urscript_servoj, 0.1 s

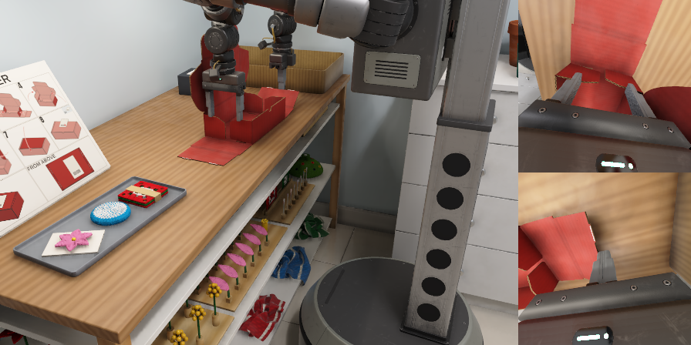R joints 103 35 -120 108 -66 3 -19, 496 -273 821, 0 -1 -100, 1 -100 1, 0. L joints 103 15 -115 104 -66 7 88, 497 123 842, 0 0 -100, 100 1 0, 80. Torso joints 660. Base. Camera -151 1227 1283, 40 -81 -44, -90 -44 -1
servoj([1.7940, 0.6114, -2.0990, 1.8878, -1.1474, 0.0527, -0.3383]) # right
rq_move(255) # right
servoj([1.8005, 0.2675, -2.0140, 1.8149, -1.1472, 0.1249, 1.5392]) # left
rq_move(71) # left
set_torso([0.660])
set_base([0.000, 0.000, 0.0000])

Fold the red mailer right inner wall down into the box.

servoj([1.8458, 0.5811, -2.0581, 1.9094, -1.1864, 0.1104, -0.2840]) # right
rq_move(243) # right
servoj([1.7888, 0.2664, -2.0206, 1.8126, -1.1422, 0.1164, 1.5363]) # left
rq_move(70) # left
set_base([0.000, 0.000, -0.0005])
